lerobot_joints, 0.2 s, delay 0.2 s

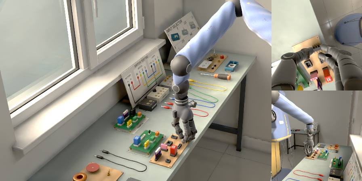R joints 111 41 -124 122 -65 5 15, 618 -219 35, -5 0 -100, -88 47 5, 15, tips 0 -20 176, 15 20 178, -15 15 177. Torso joints 593. Camera 14 1255 1110, 44 -77 -46, -88 -47 -6
{"j1.pos": 110.7, "j2.pos": 41.0, "j3.pos": -124.3, "j4.pos": 122.2, "j5.pos": -65.4, "j6.pos": 5.5, "j7.pos": 15.0, "grip.pos": 10, "thumb_x.pos": 0.0, "thumb_y.pos": -19.8, "thumb_z.pos": 175.7, "index_x.pos": 15.2, "index_y.pos": 20.1, "index_z.pos": 178.3, "middle_x.pos": -15.2, "middle_y.pos": 15.0, "middle_z.pos": 176.5, "t1.pos": 592.7}

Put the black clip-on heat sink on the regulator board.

{"j1.pos": 112.9, "j2.pos": 41.3, "j3.pos": -123.2, "j4.pos": 122.3, "j5.pos": -66.6, "j6.pos": 8.2, "j7.pos": 18.9, "grip.pos": 0, "thumb_x.pos": 0.0, "thumb_y.pos": -16.2, "thumb_z.pos": 174.4, "index_x.pos": 15.2, "index_y.pos": 14.2, "index_z.pos": 176.9, "middle_x.pos": -15.2, "middle_y.pos": 14.6, "middle_z.pos": 176.4, "t1.pos": 591.8}
